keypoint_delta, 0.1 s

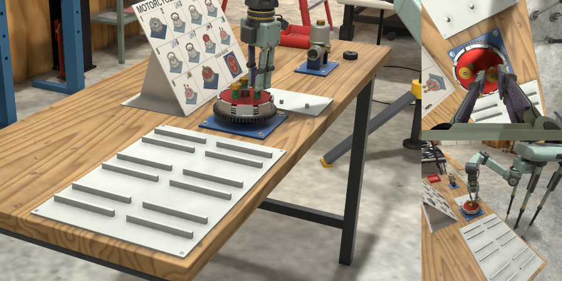R 122 521 1558, 0 100 0, 65 0 -76, 23. Base. Camera 626, 1 40 92, 100 -2 0

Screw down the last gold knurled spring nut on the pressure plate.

R500500500493500507506500492 B500500500
